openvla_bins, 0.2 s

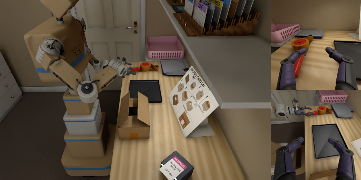R -56 -116 1214, 15 2 99, 98 9 -15, 71, tips 0 -44 146, 0 44 146. L -40 -219 1580, 97 3 23, 18 58 -80, 55, tips 0 36 146, 0 -35 146. Base. Camera 872, -2 -80 -60

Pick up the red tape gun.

128 127 129 128 128 128 143 128 128 128 128 128 128 128 128 129 127 128 128 112 128 128 128 128 128 128 123 159 128
